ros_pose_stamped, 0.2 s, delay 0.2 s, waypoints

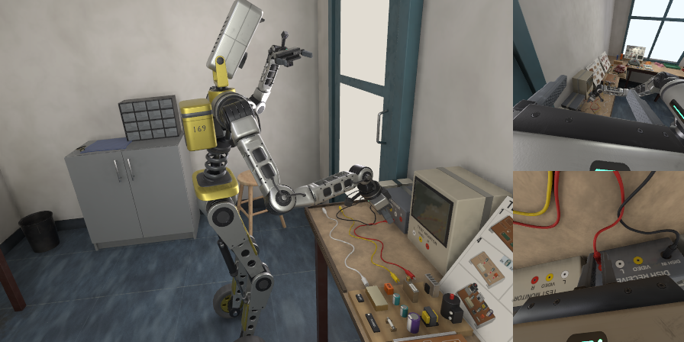R 510 -388 55, 50 -9 -86, 18 98 0, 11. L 390 101 588, 10 -99 -12, -98 -8 -16, 110. Base. Camera -144 -1227 666, 21 90 -37, 96 -26 -9
right_pose: {position: {x: 0.5101, y: -0.3880, z: 0.0552}, orientation: {x: 0.089, y: 0.961, z: -0.023, w: 0.262}}
right_gripper: {position: 0.0113}
left_pose: {position: {x: 0.3901, y: 0.1014, z: 0.5877}, orientation: {x: 0.515, y: -0.545, z: 0.526, w: 0.401}}
left_gripper: {position: 0.1100}
base: {forward: 0.0000, left: 0.0000, turn_left: 0.000}

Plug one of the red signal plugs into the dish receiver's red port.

right_pose: {position: {x: 0.5244, y: -0.3897, z: 0.0559}, orientation: {x: 0.093, y: 0.959, z: -0.025, w: 0.266}}
right_gripper: {position: 0.0000}
left_pose: {position: {x: 0.3901, y: 0.1013, z: 0.5871}, orientation: {x: 0.515, y: -0.545, z: 0.526, w: 0.401}}
base: {forward: -0.0004, left: -0.0001, turn_left: 0.001}
